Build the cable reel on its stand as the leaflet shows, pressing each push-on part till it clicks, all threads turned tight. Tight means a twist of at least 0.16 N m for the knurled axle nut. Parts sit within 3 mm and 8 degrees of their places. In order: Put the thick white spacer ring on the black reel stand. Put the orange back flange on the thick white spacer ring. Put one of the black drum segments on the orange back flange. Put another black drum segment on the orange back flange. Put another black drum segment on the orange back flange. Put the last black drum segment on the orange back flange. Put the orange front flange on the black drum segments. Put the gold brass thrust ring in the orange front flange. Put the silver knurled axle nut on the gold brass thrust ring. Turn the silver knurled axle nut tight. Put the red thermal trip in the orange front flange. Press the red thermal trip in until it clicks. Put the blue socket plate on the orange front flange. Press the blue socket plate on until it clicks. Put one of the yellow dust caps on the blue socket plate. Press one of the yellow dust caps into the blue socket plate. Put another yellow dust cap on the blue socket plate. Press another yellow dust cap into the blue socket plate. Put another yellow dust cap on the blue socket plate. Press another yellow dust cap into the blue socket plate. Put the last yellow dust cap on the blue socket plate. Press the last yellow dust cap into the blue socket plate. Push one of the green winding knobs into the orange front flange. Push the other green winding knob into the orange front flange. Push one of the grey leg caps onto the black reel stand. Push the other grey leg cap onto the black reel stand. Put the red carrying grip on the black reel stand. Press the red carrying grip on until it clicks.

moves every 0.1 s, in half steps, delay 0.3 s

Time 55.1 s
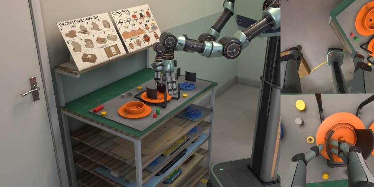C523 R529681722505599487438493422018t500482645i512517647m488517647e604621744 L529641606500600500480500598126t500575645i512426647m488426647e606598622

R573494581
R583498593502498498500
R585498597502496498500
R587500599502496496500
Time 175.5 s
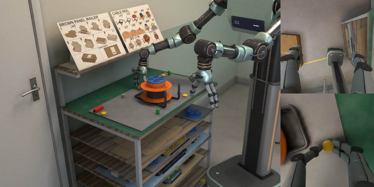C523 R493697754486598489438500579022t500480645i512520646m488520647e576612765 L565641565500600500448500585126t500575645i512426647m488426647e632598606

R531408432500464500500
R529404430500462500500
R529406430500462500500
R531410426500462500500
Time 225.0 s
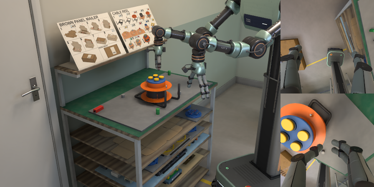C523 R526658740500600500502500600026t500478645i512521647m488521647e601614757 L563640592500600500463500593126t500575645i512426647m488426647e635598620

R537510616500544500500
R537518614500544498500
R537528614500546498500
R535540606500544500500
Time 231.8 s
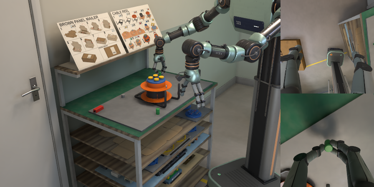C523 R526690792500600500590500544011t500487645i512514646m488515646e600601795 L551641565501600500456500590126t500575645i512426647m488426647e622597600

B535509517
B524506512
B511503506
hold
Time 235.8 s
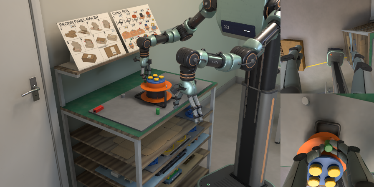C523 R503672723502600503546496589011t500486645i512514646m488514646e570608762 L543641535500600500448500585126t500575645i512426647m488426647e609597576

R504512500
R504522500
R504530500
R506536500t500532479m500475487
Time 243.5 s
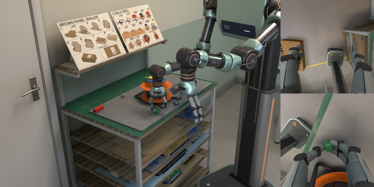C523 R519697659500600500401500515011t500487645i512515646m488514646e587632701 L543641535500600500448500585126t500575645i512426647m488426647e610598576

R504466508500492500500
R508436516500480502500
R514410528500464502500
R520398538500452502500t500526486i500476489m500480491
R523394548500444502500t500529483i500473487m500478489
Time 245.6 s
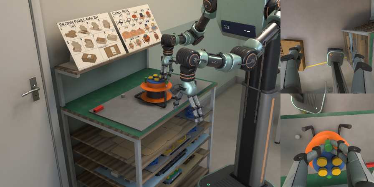C523 R536664698496600496437494423010t500487645i512515646m488514646e587615763 L543641535500600500447500585126t500575645i512426647m488426647e609597576

hold
hold
R504498500
hold
hold
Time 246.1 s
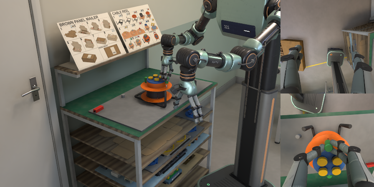C523 R536664698496600496437494423010t500487645i512515646m488514646e587615763 L543641535500600500448500585126t500575645i512426647m488426647e609597576

R502500500
R500510496498500498500
R500520494
R500524496498500498500
R502524500
R504522502
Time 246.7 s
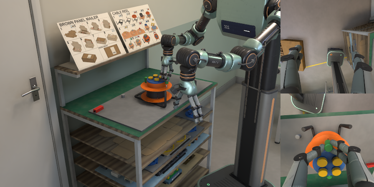C523 R536665698497600495437494423010t500487645i512515646m488514646e588616762 L543641535500600500448500585126t500575645i512426647m488426647e609597576

R506518504
R506510502
hold
Rt500524488i500475488m500481491
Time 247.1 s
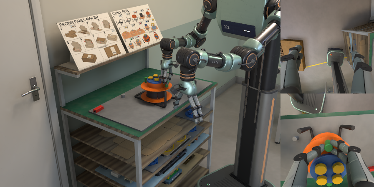C523 R535670698498600494437494423010t500487645i512515646m488514646e591619759 L543641535500600500448500585126t500575645i512426647m488426647e609597576

R502500500t500527485i500472486m500478489
R502502500t500532481i500469483m500474487
R502512500
R502522502
R502530502i500469483m500475487
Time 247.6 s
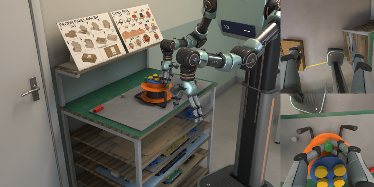C523 R536672698498600494437494423010t500487645i512515646m488514646e592619759 L543641535500600500448500585126t500575645i512426647m488426647e609597576

R504538502t500533479i500471486
R504536504
R502534504
hold
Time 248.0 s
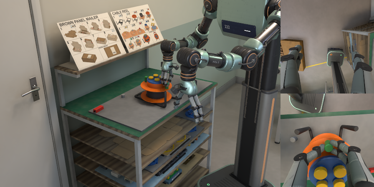C523 R536673698497600494437493422009t500487644i512514646m488513645e593620758 L543640535500600500448500585126t500575645i512426647m488426647e609597576

hold
hold
R504512504
R504494506t500525486i500477490m500481492
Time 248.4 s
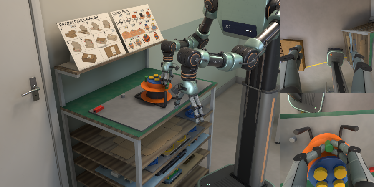C523 R536674698496600494437493422009t500488643i512515646m488514645e593621757 L543641535500600500448500585126t500575645i512426647m488426647e609597576

R504494504t500509496i500492497m500493497
R504496502t500499500i500501500m500501500
Rt500498500i500501500m500501500
Rt500498500i500502500m500502500
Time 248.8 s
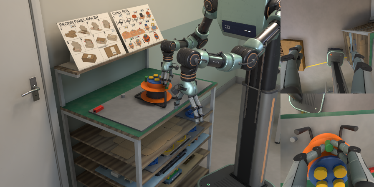C523 R535673698497600494437494423010t500488644i512515646m488514645e592620758 L543641535500600500447500585126t500575645i512426647m488426647e609597576

Rt500497500i500503500m500503500
hold
Ri500503500m500503500
R502498500i500501499m500502499
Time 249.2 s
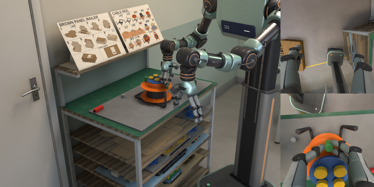C523 R536673698498600494437494423015t500485644i512518646m488516645e592620759 L543640535500600500447500585126t500575645i512426647m488426647e609597576

Rt500499500i500501500m500501500
R502492502500500502500t500497500i500501500
R502464502498498512500t500496501m500501501
R502432502498496526500t500496501m500501501
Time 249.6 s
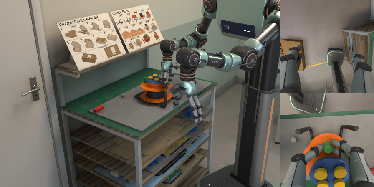C523 R536673698498600494437494423020t500482644i512521646m488520645e592620758 L543641535500600500448500585126t500575645i512426647m488426647e609597576

R500416506497494542500m500501501
R494414510497492556500m500501501
R476428512497488550500t500495500i500505500m500505500
R440450519506486528500
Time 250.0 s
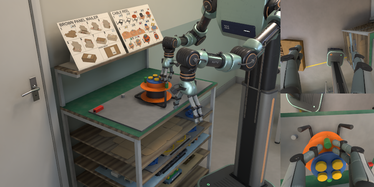C523 R535666698489599493439488422025t500479645i512521646m488521646e591614765 L543641535500600500448500585126t500575645i512426647m488426647e609597576

R404474533514488512500
R381490540516490506500
R379496542516490506500
R383498543516490506500
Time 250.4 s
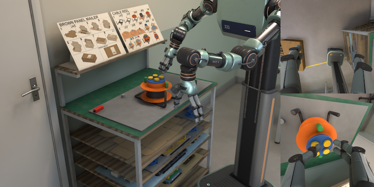C523 R529651701459591491452471417033t500475645i512524646m488524646e579590780 L543640535500600500447500585126t500575645i512426647m488426647e609597576

R385496547516488508500
R385496547514488508500
R385502545514488506500
R387514541514488506500
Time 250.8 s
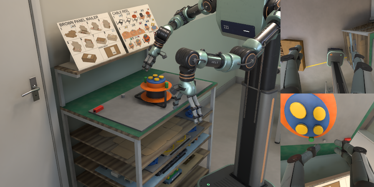C523 R503650709456590499459479411036t500473645i512526646m488526646e571588778 L542641535500600500447500585126t500575645i512426647m488426647e609597576

R398536537514486500500
R418568531510484488500
R448596517506482478500
R476614506504484472500
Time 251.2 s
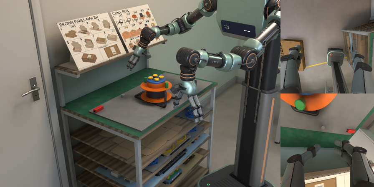C523 R478651719452588503468486406036t500473645i512526646m488526646e567600768 L543641535500600500448500585126t500575645i512426647m488426647e609597576

R496622500504484470500
R504610496504486474500
R506588494504490480500
R506548496502494488500
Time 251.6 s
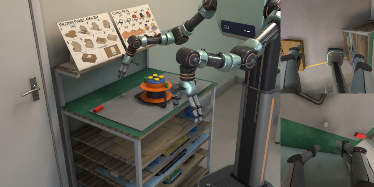C523 R464670724465594503478495403036t500473645i512526646m488526646e561611749 L542641535500600500448500585126t500575645i512426647m488426647e609598576

hold
R504496500
hold
hold
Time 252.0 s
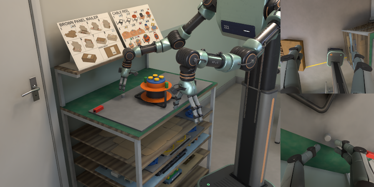C523 R465688723480598503485500401036t500473645i512526646m488526646e554613734 L542641535500600500447500585126t500575645i512426647m488426647e610598576

hold
hold
hold
R502524498
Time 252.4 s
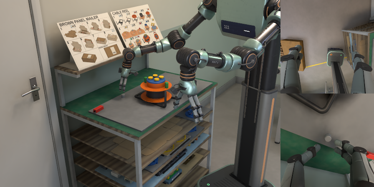C523 R465688724480598503485500401036t500473645i512526646m488526646e554613734 L543641535500600500448500585126t500575645i512426647m488426647e610598576

R502550496
R504554496
R502540498
R502518500
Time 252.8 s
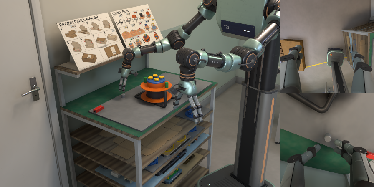C523 R464690723479598503485500401036t500473645i512526646m488526646e554613733 L543641535500600500447500585126t500575645i512426647m488426647e610598576

R504504500
hold
Rt500503500i500496500m500497500
Rt500504500m500496500
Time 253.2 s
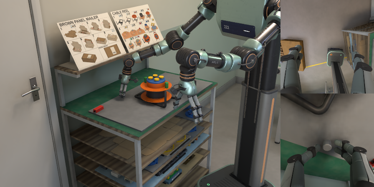C523 R464699723480598503485500401036t500473645i512526646m488526646e551612727 L542641535500600500447500585126t500575645i512426647m488426647e610598576

Ri500496500m500496500
Rt500504500i500496500m500496500
Ri500496500m500496500
Rt500504500i500496500m500496500
